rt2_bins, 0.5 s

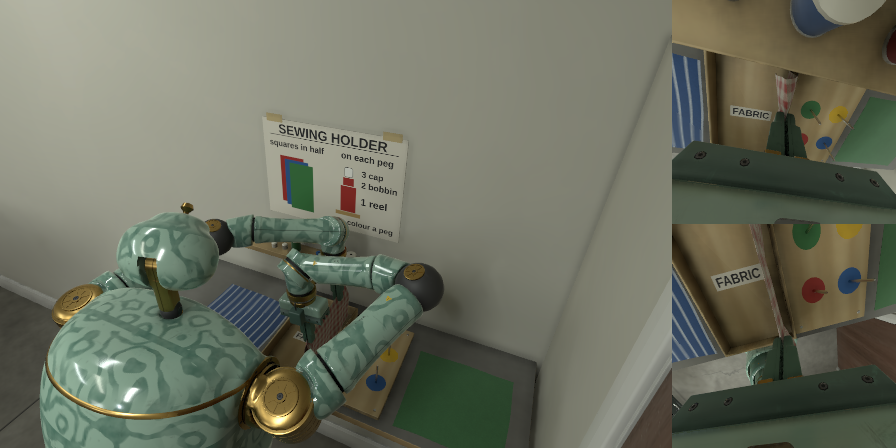R 384 -119 943, 0 -11 -99, 0 -99 11, 2. L 554 -118 942, 0 -10 -99, 0 -99 10, 2. Base. Camera -267 -500 1749, 76 36 -53, 43 -90 1

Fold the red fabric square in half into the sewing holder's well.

0 128 128 128 128 128 128 253 128 128 128 128 128 128 252 128 128 128
